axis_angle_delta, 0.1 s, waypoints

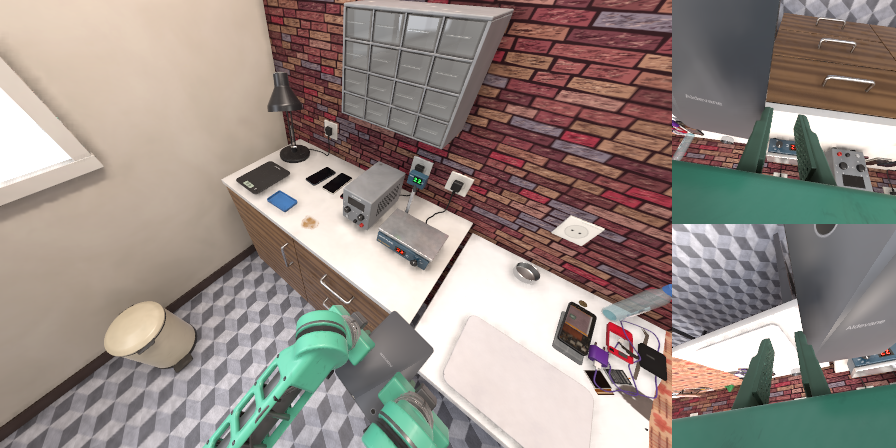R 377 -122 137, 42 -26 -87, 49 87 -3, 28. L 460 33 138, 45 -22 -87, 47 88 2, 28. Base. Head 22 49. Camera 272 29 746, 61 24 -75, 37 -93 0

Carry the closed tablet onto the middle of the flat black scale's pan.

right position: 0.4 0.5 0.4; rotation: 0.83 -0.51 0.23 1.6; gripper: 3.0
left position: -0.2 -0.7 0.2; rotation: -0.59 0.65 -0.48 1.3; gripper: 3.0
base: 2.0 4.9 -0.8
head: -0.2 0.2
